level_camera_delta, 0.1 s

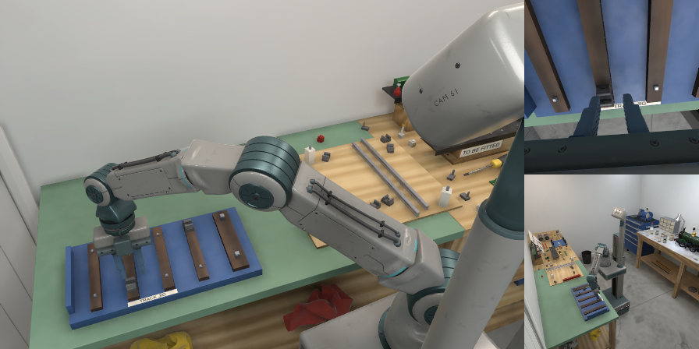R -298 769 616, 6 99 -16, 95 -1 30, 30. Camera 846, -1 63 78, 100 1 0

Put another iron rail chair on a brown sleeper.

R532491541502513501503
